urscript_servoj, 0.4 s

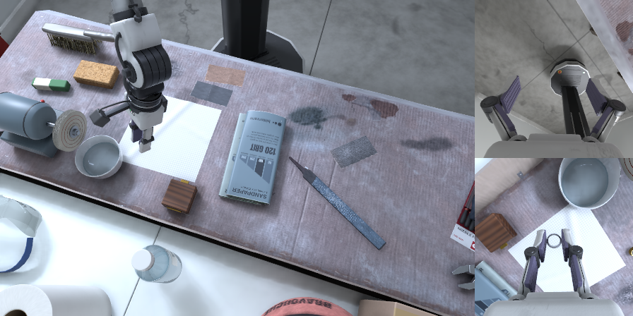R joints 125 41 79 -67 -39 94, 568 -636 1002, 8 -37 -92, -98 -20 0, 23. L joints 130 0 64 0 -65 0, 680 247 1177, 0 0 -100, 0 -100 0, 96. Torso joints 770. Camera 956 -574 1664, -35 16 -92, 45 89 -1
servoj([2.1758, 0.7170, 1.3850, -1.1697, -0.6871, 1.6379]) # right
rq_move(194) # right
servoj([2.2680, 0.0011, 1.1233, 0.0005, -1.1423, -0.0011]) # left
rq_move(0) # left
set_torso([0.770])

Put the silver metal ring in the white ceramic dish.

servoj([2.1188, 0.8457, 1.2184, -1.1482, -0.7445, 1.6132]) # right
rq_move(214) # right
servoj([2.2665, 0.0023, 1.1215, -0.0005, -1.1428, -0.0016]) # left
